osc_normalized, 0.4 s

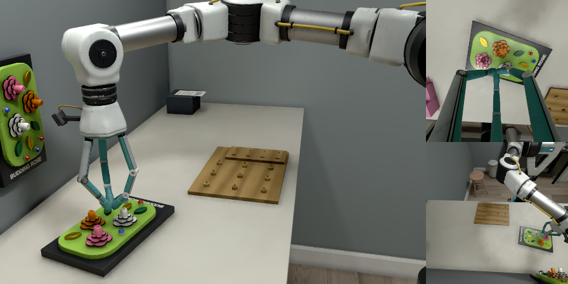R 626 17 869, 0 0 -100, -38 -93 0, 0, tips 0 -7 198, 4 2 199, -5 1 199. Base. Camera 243 654 1260, 25 -90 -35, -96 -27 -1

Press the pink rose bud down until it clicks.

[0.011, 0.038, -0.001, 0.000, 0.000, 0.000, 1.00, 0.000, 0.010, 0.008, 0.011, 0.003, 0.010, -0.005, 0.001, 0.007, 0.000, 0.000, 0.000]
